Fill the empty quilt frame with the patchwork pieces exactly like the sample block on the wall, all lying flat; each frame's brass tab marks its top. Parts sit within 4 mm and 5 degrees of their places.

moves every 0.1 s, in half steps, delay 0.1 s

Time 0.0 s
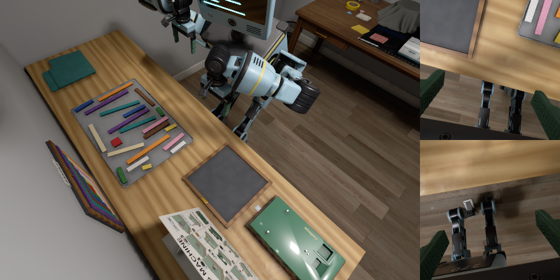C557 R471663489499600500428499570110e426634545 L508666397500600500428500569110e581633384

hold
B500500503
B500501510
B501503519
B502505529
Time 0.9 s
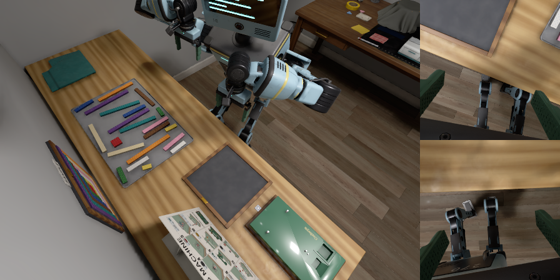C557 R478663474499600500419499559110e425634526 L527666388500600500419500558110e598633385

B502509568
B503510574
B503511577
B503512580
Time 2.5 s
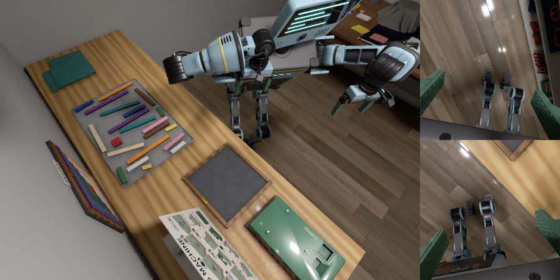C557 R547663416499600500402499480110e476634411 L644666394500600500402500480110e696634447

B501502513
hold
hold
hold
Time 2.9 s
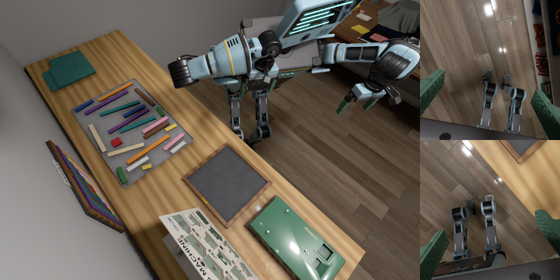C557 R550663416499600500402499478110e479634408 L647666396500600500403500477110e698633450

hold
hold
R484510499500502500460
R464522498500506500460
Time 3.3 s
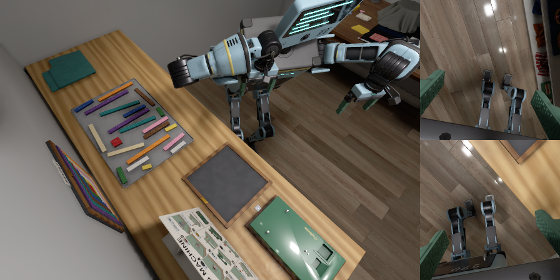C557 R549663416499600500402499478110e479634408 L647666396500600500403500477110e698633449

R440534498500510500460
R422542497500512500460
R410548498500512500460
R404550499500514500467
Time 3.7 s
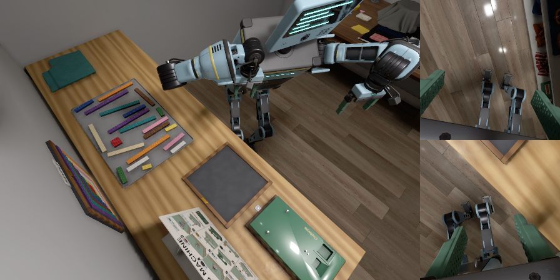C557 R533673415500600500401500487046e462645416 L647666395500600500403500477110e698633449

R400550501500516500500
R398550501500516502500
R396548503500516502500
R396548505500516500500
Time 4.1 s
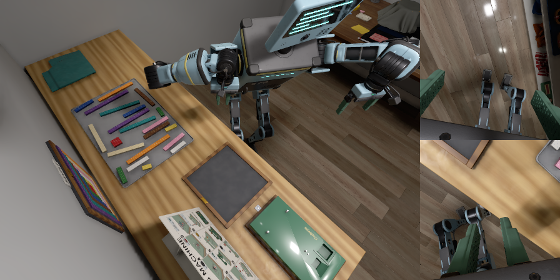C557 R514682416500600500400500497027e448657429 L647666396500600500403500477110e698634449

R396546507500514500500
R396544509500514502500
R397542511498516502500
R395542511498516502500e485534629 Le500500500
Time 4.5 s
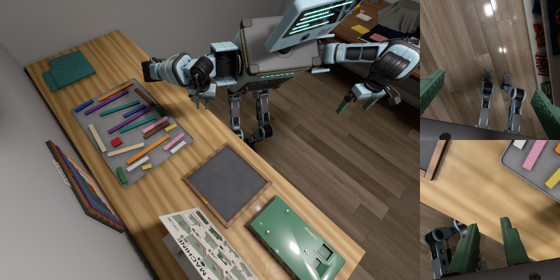C557 R489693418500600500400500510027e436674460 L647666395500600500403500477110e698634449

R395542513500516500500e497512633
R395540515500516500500e507486630
R393538517500516502500e516468615
R391536519500518502500e521460607
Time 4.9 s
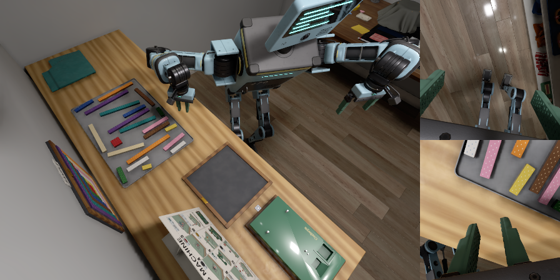C557 R470701421500600501402500520027e436674481 L647666396500600500403500477110e698633449

R393532519498518502500e526448588
R393532521498516502500e527450568
R393530523498516502500e521474549
R393528525498516500500e514500535
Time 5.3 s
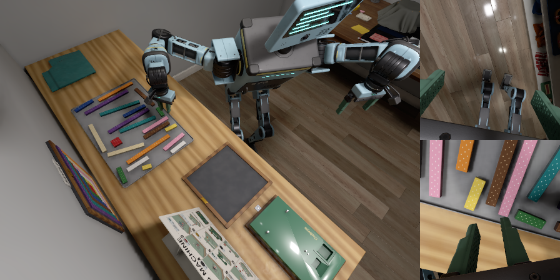C557 R444709427499600500406499533027e442664503 L647666396500600500403500477110e698634449

R394526529500516500500e510506525
R396526531500518500500e507504518
R394524531500518502500e503508508
R396522533500516502500
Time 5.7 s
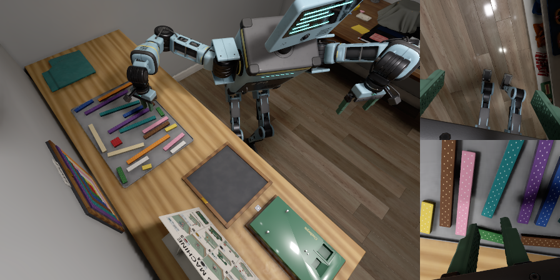C557 R424714433500600500410500544027e444664506 L647666396500600500403500477110e698633449

R396520535500516500500
R396518537500518500500
R398516537500518500500
R398514539498518502500e486512475
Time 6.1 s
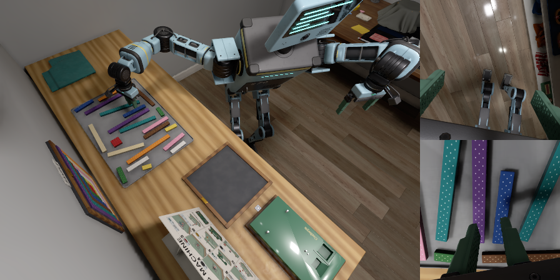C557 R402718442500600501416500555027e444665506 L647666396500600500403500477110e698633449

R399514541500518502500
R399512543500516502500
R401508543500516500500
R409506540500516500500
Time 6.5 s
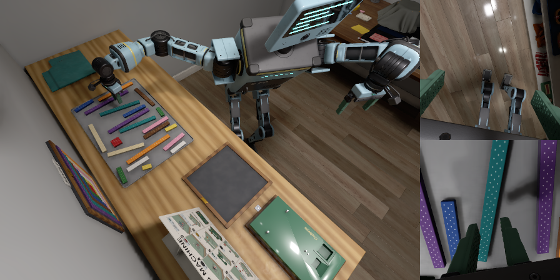C557 R380720452500600500424500565027e441667500 L647666396500600500403500477110e698633449

R422504535500514502500
R434504531500512502500
R455502519
R474502508500504500500
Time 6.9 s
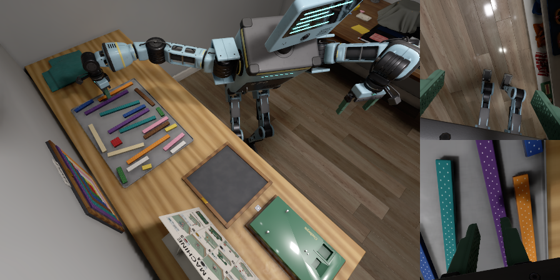C557 R364721461500600500431500572027e437668486 L647666396500600500403500477110e698633449

R490500499
R496500496
hold
hold
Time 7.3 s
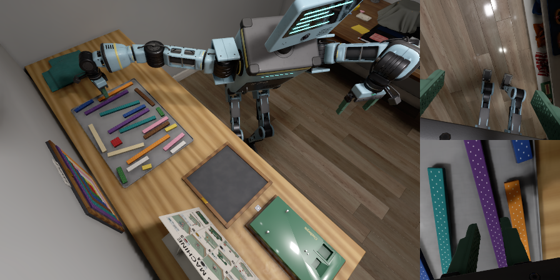C557 R362721461500600500431500573027e436668480 L647666396500600500403500477110e698633449

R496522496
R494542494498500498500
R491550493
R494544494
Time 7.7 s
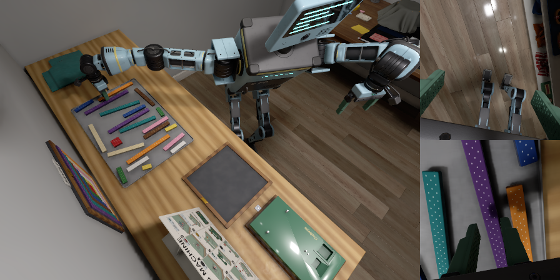C557 R361728460501600499431501573027e436672475 L647666396500600500403500477110e698633449

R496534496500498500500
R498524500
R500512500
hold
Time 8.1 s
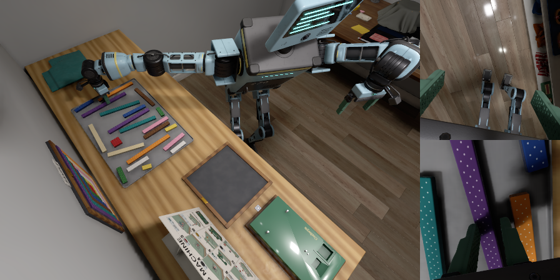C557 R360732460501600499431502572026e435675471 L647666396500600500403500477110e698633449

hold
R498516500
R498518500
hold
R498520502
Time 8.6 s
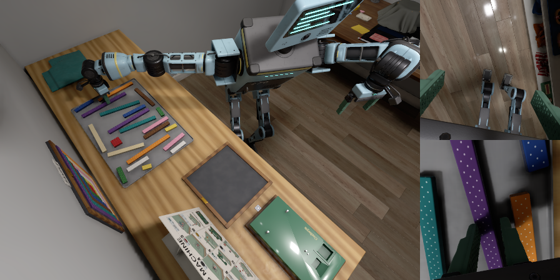C557 R360732460501600498431502572026e435675470 L647666396500600500403500477110e698633449

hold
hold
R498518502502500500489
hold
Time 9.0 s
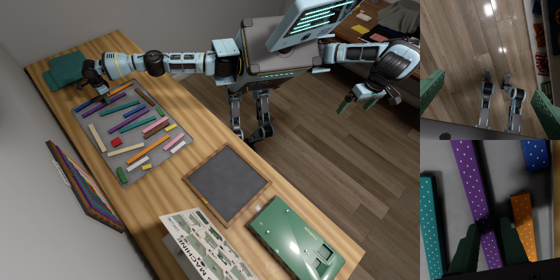C557 R360732460501600498431502572026e435675471 L647666396500600500403500477110e698633449

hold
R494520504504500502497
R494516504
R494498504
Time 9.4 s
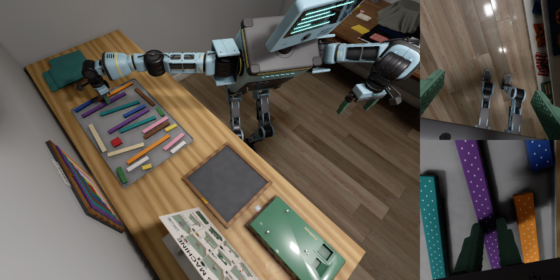C557 R361732459502600498430502572017e436675471 L648666396500600500403500477110e698633449

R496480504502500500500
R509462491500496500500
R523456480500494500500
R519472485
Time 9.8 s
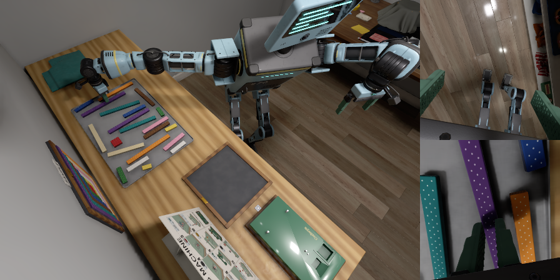C557 R362727458501600499429502571014e436671478 L647666395500600500403500477110e698633449

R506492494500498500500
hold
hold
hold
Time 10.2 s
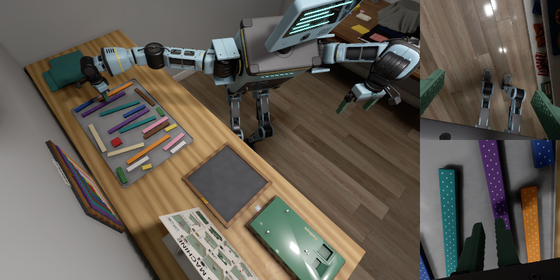C557 R363725457501600500428501570014e436670480 L647666395500600500403500477110e698633449

R500496500500500500513
R500492504
R498494522500504500500
R495500546500508500500
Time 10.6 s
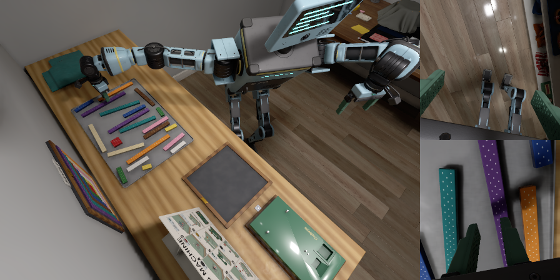C557 R363724457501600500428501570027e436670480 L647666395500600500403500477110e698633449

R495508567500512500500
R493514571500514500500
R494512555500510500500
R496510530500506500500
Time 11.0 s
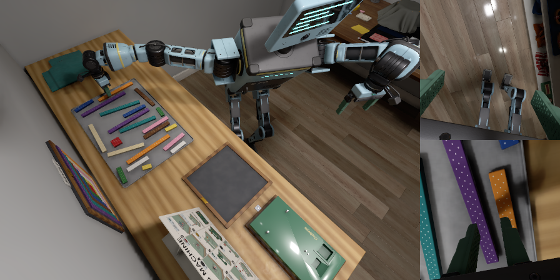C557 R362726471502600499435502576027e437671486 L647666396500600500403500477110e698633449

R499506512
R500502504
hold
hold
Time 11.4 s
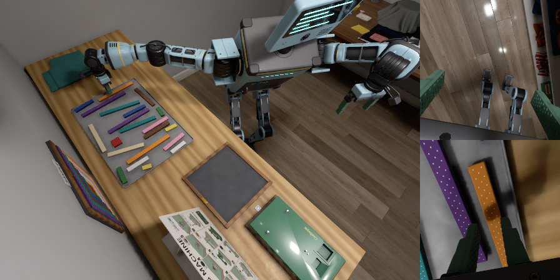C557 R362727474502600499436502577027e437671486 L647666396500600500403500477110e698633449

B500499501
B499495507
B497488518
B495482527
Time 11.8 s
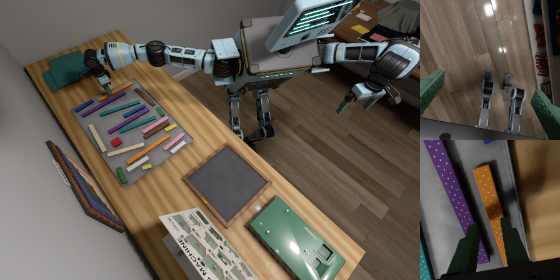C557 R361726471501600499435501576027e436671485 L647666396500600500403500476110e697633450

B495480527
B497486519
hold
hold
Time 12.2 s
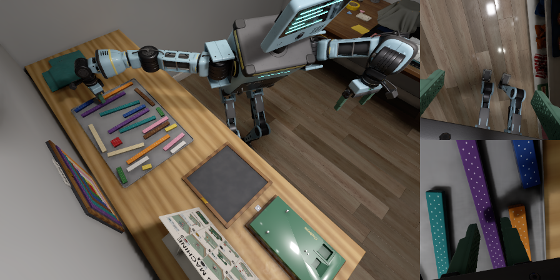C557 R356727456502600499430502572027e430671475 L646665402501600500405501470110e693633459

hold
hold
hold
hold
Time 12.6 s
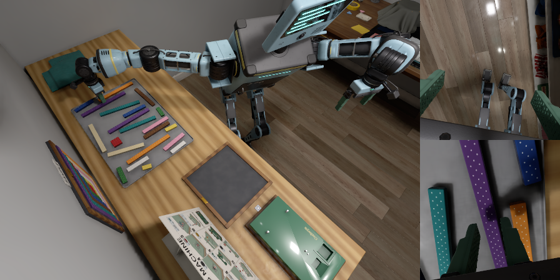C557 R357727457502600499430502572027e431671475 L647666401500600500405500470110e694633459

hold
hold
hold
R500520498
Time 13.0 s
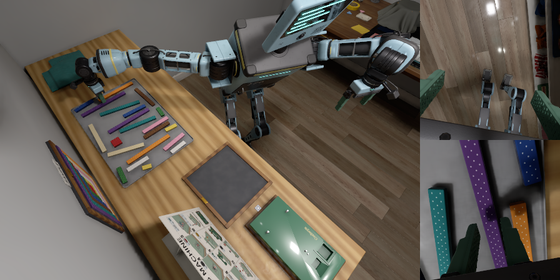C557 R357727457502600499430501572027e431671475 L647666401500600500405500470110e694633459

R500536498
R500536498
R500524498
R500512500
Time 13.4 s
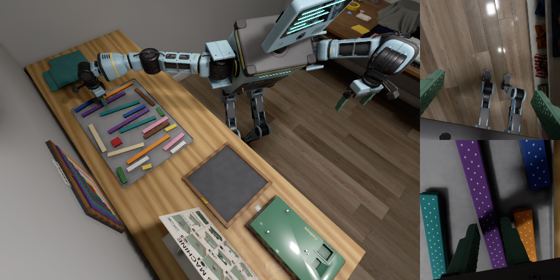C557 R357733456502600499430502572027e431674475 L647666401500600500405500470110e694633459

R500504500
hold
hold
R500500500500500500488
hold
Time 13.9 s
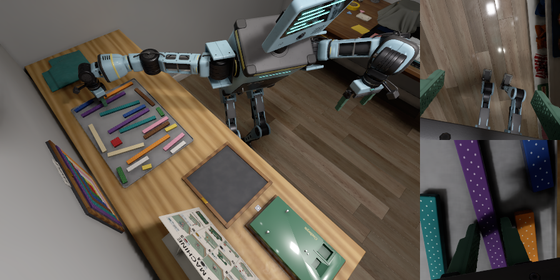C557 R357734456502600499430502572027e431675474 L647666401500600500405500470110e694633459

hold
hold
R500490500
R500474500500500500491
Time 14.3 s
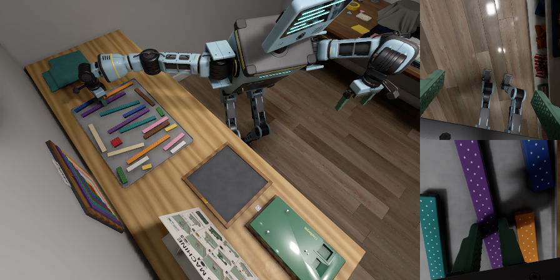C557 R357734456502600499430502572021e431675474 L647666401500600500405500470110e694633459

R508462493500498500500
R523460482500494500500
R540464467500488500500
R555472452498482500500
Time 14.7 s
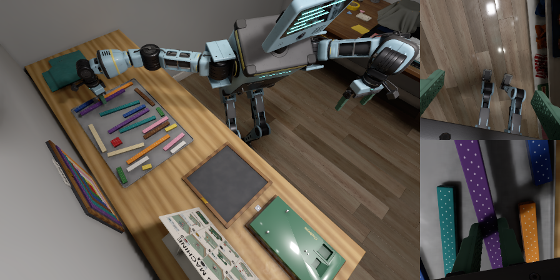C557 R360726454501600500428501570021e431672479 L647666401500600500405500470110e694633459

R570480439498478500500
R578488435500478498500
R581494430500476498500
R583498428500474498500
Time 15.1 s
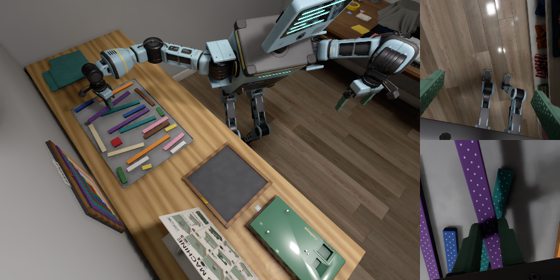C557 R375722441501600500418501557021e433669489 L647666401500600500405500470110e694633459

R583500430500476500500
R583502430498476500500
R583502428498474498500
R583500428500474498500
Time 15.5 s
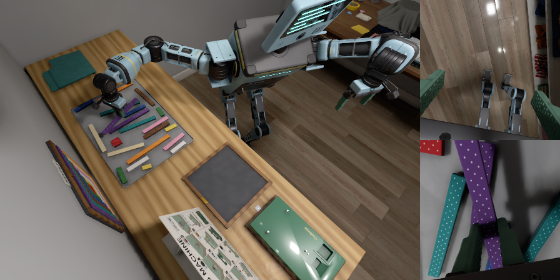C557 R393722426500600499409501541021e434668490 L647666401500600500405500470110e694633459

R581500430500476500500
R583500430500476500500e492504466
R583500430500476498500e491506461
R583500428500476498500e491506453
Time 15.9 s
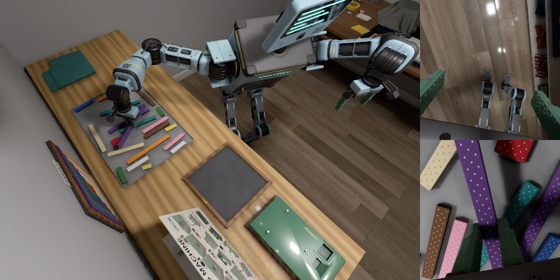C557 R411722411500600500403500524021e432668485 L647666401500600500405500470110e693633459

R581500430498476500500e493506450
R583500430498476500500
R585500430500474498500
R583500430500474498500
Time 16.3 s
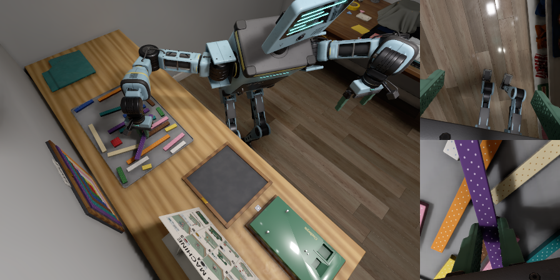C557 R428722396501600499400501506021e431669474 L647666401500600500405500470110e693634459

R581502430500476500500
R583502430500476500500
R583500430500476500500
R582500432498476500500
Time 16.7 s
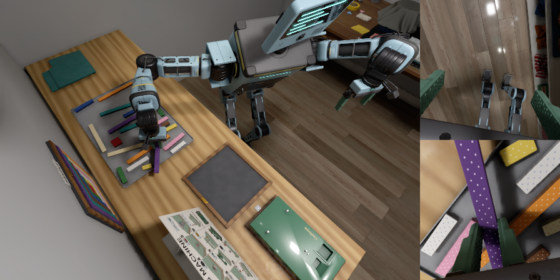C557 R448722378501600500401501485021e431670453 L647666401500600500405500470110e693634459

R582500432498476500500
R583500430500476500500
R583500430500476500500
R583500430498476500500e534506413
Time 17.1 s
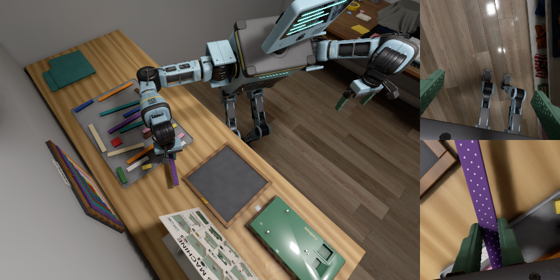C557 R463722365501600500405501469021e435672439 L647666401500600500405500470110e693634459

R582500432498476498500e540500417
R584500432498476498500e548498417
R584502432500476500500
R584504432500474500500
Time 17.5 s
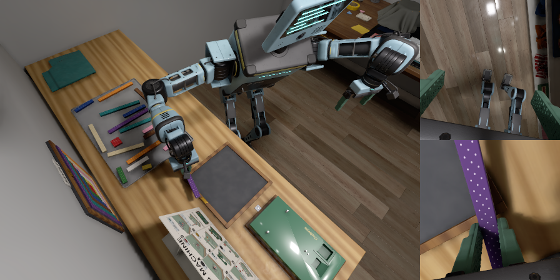C557 R481722350501600499412501453021e444673420 L647666401500600500405500470110e694633459

R584508432498476500500
R584512432498476500500
R574514439498478500500
R563518450498482500500
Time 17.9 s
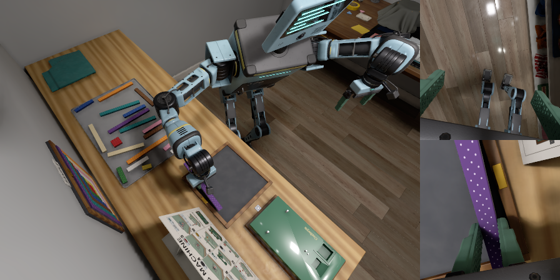C557 R499724335501600500422501437021e458674403 L647666401500600500405500470110e693633459

R544518463498486500500
R525514478500492500500
R511510489
R504504498
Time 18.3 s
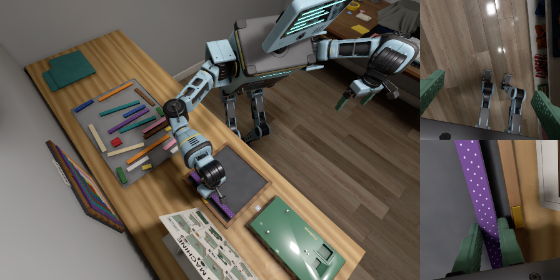C557 R507727328501600500428501431021e469676396 L647666401500600500405500470110e694633459

hold
hold
hold
R496502498
R490506499
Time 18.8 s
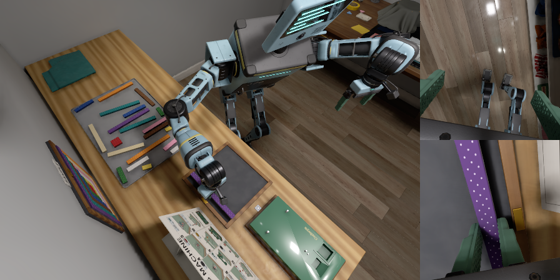C557 R507728328501600499428501431021e469677395 L647666401500600500405500470110e694633459

R492512501
R496514500
R498512502
R498508502
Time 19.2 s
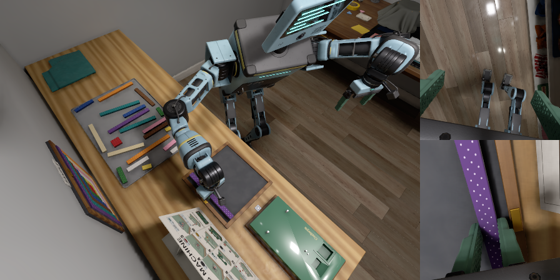C557 R506730328501600499428501431021e469677396 L647666401500600500405500470110e694633459

R498508502
R498510502502500502500
hold
hold
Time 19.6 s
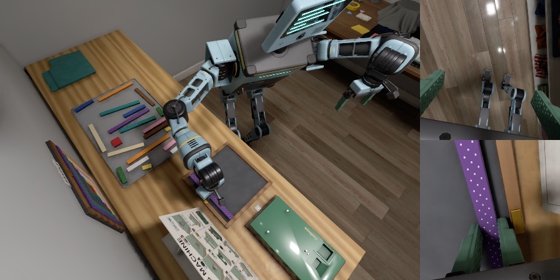C557 R506732328501600500428501431021e469678395 L647666401500600500405500470110e694633459

hold
R498500500500500500510
R498502500500500502507
hold
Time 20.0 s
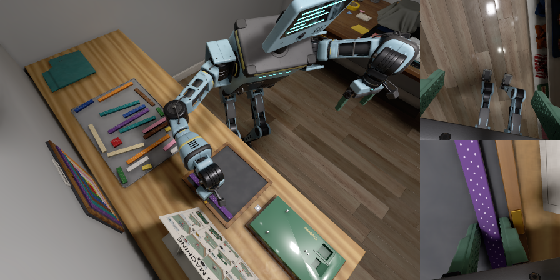C557 R505732328500600501428501431029e469678396 L647666401500600500405500470110e694633459

R502500500500500500500
R502498500498500500500
R502492500489500511500
R500488500479498521500e488484507
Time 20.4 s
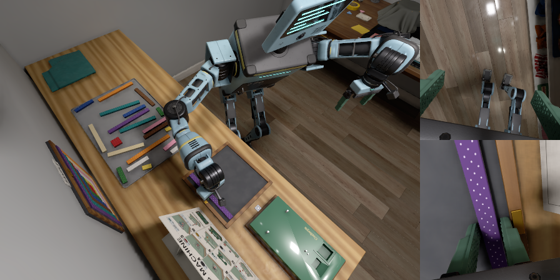C557 R505732329497600497428496431028e469678396 L647666401500600500405500470110e694633459

R491490491479498521500
R481496483485500515500
R481502483
R489500489498500502500
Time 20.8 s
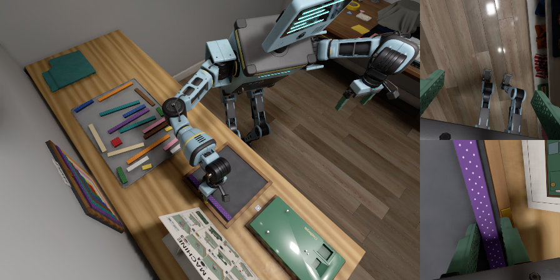C557 R503730327485598486429480432028e468676396 L647666401500600500405500470110e694633459

R496500494
hold
hold
hold
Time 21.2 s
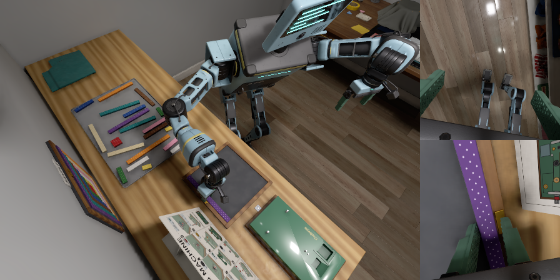C557 R502730325485598486430480432028e468676396 L647666401500600500405500470110e694633459

R509488507507500491500
R513476517517502483500
R500470526519506481500
R478472534517512483500
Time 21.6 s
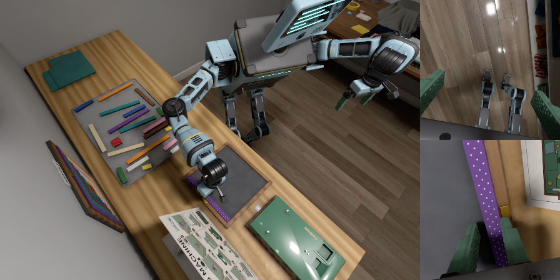C557 R504727328493600494428491432028e468676396 L647666401500600500405500470110e694633459

R455478547511518487500
R438484560505524492500
R425490569502530496500
R421492572502532500500
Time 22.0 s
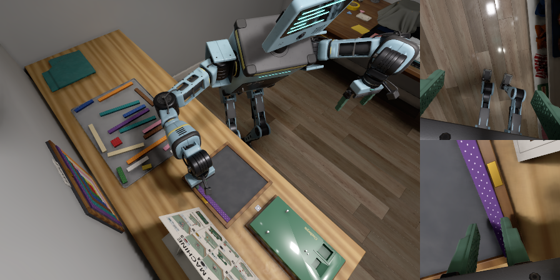C557 R493723339501600501418501443028e458675403 L647666401500600500405500470110e694633459

R419498576502532500500
R417500576502532500500
R417500576500532500500
R417500576500532500500
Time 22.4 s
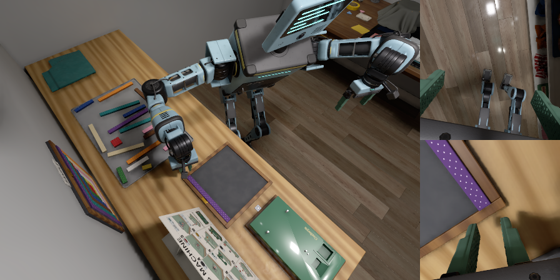C557 R476722355501600501407501464028e444674421 L647666401500600500405500470110e694633459

R417498576500534500500
R419498574502532500500e464490591
R419500574502532500500e470494592
R417500576500532500500e478496592
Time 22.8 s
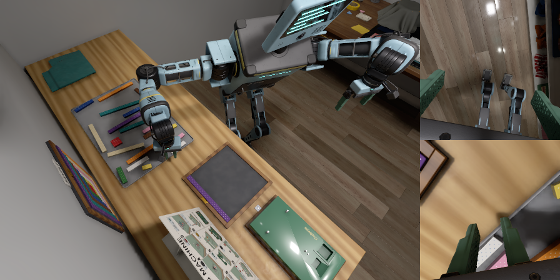C557 R458722372501600500401501488028e434671441 L647666401500600500405500470110e694634459

R417500576500532500500e484496591
R417500576502532500500
R419500576502532500500
R419500576500532502500
